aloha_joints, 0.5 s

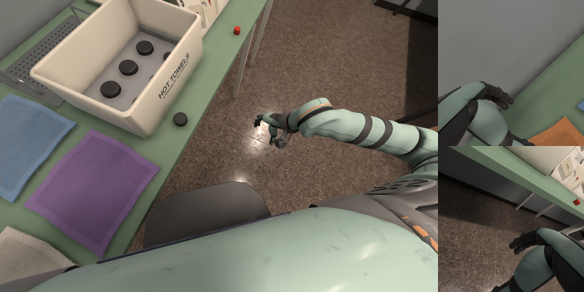R joints 15 73 -26 144 65 -84 76, 345 -240 750, -20 0 -98, 95 26 -19, 73, tips 12 -3 104, 18 82 105, 3 82 106. L joints 79 127 -95 89 100 -46 60, 349 731 911, 0 -1 -100, -54 -84 1, 65, tips 13 0 105, 18 -78 105, 3 -78 105. Torso joints 155. Base. Camera 178 -15 1238, 30 -12 -95, -22 -97 5
[1.377, 2.222, -1.666, 1.559, 1.747, -0.799, 1.050, 0.81, 0.013, 0.000, 0.105, 0.018, -0.078, 0.105, 0.003, -0.078, 0.105, 0.268, 1.277, -0.462, 2.515, 1.139, -1.465, 1.327, 0.90, 0.012, -0.003, 0.104, 0.018, 0.082, 0.105, 0.003, 0.082, 0.106, 0.155, 0.000, 0.000, 0.000]

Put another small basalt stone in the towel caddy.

[1.323, 2.020, -1.872, 1.053, 2.109, -0.699, 0.804, 0.81, 0.013, -0.001, 0.105, 0.018, -0.079, 0.105, 0.003, -0.078, 0.105, 0.269, 1.277, -0.462, 2.515, 1.140, -1.466, 1.328, 0.91, 0.013, -0.004, 0.104, 0.018, 0.082, 0.105, 0.003, 0.082, 0.106, 0.155, 0.000, 0.000, 0.000]
